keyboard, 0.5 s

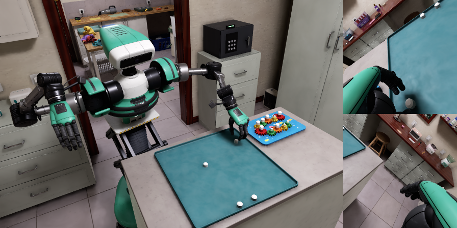R -392 517 723, -1 100 0, 50 0 -87, 96, tips 15 -12 123, 21 106 124, 4 106 125, -13 107 122, -28 104 102. L 267 746 974, 1 100 0, -57 1 82, 36, tips 15 -21 124, 24 -72 125, 6 -72 126, -10 -40 66, -21 -39 59. Base. Camera 1665, -4 52 85, 100 7 0

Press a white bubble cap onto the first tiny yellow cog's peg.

L> f9 x3 thumb 0 -2 0 index 0 2 0 middle 0 3 0
